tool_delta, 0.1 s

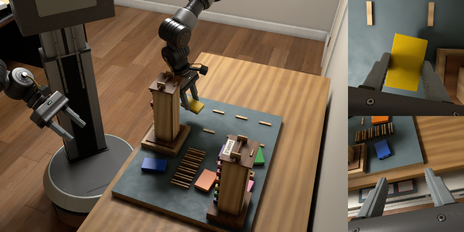R -297 747 827, 74 61 -30, -38 0 -93, 56. L 63 836 1077, 28 96 -9, -56 8 -83, 47. Base. Camera 1756, 0 64 77, 100 0 0

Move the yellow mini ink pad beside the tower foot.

R500500500 L455511512500509489494 B500500500
